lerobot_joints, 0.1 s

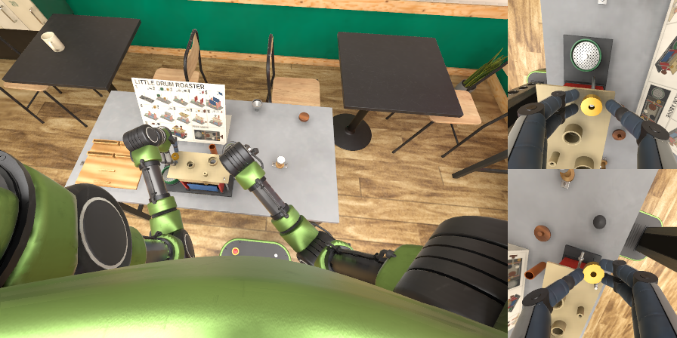R joints -48 4 107 -16 -75 -156, 411 105 213, 0 0 -100, -92 -40 0, 20, tips 0 -19 145, 12 18 147, -12 18 147. L joints 26 -3 111 17 -73 155, 463 371 181, -3 -2 -100, 100 0 -3, 38, tips 0 28 145, 12 -27 147, -12 -27 147. Torso joints 782. Base. Camera 92 7 957, 40 4 -91, 10 -100 0
{"right_j1.pos": -48.4, "right_j2.pos": 4.2, "right_j3.pos": 107.4, "right_j4.pos": -16.5, "right_j5.pos": -74.8, "right_j6.pos": -156.4, "right_grip.pos": 16, "right_thumb_x.pos": 0.0, "right_thumb_y.pos": -19.3, "right_thumb_z.pos": 144.7, "right_index_x.pos": 11.5, "right_index_y.pos": 18.0, "right_index_z.pos": 146.8, "right_middle_x.pos": -11.5, "right_middle_y.pos": 17.9, "right_middle_z.pos": 146.5, "left_j1.pos": 25.9, "left_j2.pos": -3.3, "left_j3.pos": 110.9, "left_j4.pos": 17.4, "left_j5.pos": -73.4, "left_j6.pos": 154.7, "left_grip.pos": 30, "left_thumb_x.pos": 0.0, "left_thumb_y.pos": 27.8, "left_thumb_z.pos": 145.4, "left_index_x.pos": 11.5, "left_index_y.pos": -26.8, "left_index_z.pos": 146.7, "left_middle_x.pos": -11.5, "left_middle_y.pos": -27.3, "left_middle_z.pos": 146.8, "t1.pos": 782.3, "forward.pos": 0.0, "left.pos": 0.0, "turn_left.pos": 0.0}

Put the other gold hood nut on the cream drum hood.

{"right_j1.pos": -53.8, "right_j2.pos": 7.5, "right_j3.pos": 104.0, "right_j4.pos": -16.4, "right_j5.pos": -74.7, "right_j6.pos": -156.5, "right_grip.pos": 4, "right_thumb_x.pos": 0.0, "right_thumb_y.pos": -3.9, "right_thumb_z.pos": 139.0, "right_index_x.pos": 11.5, "right_index_y.pos": 5.0, "right_index_z.pos": 142.5, "right_middle_x.pos": -11.5, "right_middle_y.pos": 6.7, "right_middle_z.pos": 142.4, "left_j1.pos": 25.9, "left_j2.pos": -3.3, "left_j3.pos": 110.9, "left_j4.pos": 17.4, "left_j5.pos": -73.4, "left_j6.pos": 154.7, "left_grip.pos": 30, "left_thumb_x.pos": 0.0, "left_thumb_y.pos": 28.7, "left_thumb_z.pos": 145.4, "left_index_x.pos": 11.5, "left_index_y.pos": -27.7, "left_index_z.pos": 146.6, "left_middle_x.pos": -11.5, "left_middle_y.pos": -27.4, "left_middle_z.pos": 146.7, "t1.pos": 782.3, "forward.pos": 0.0, "left.pos": 0.2, "turn_left.pos": 0.0}
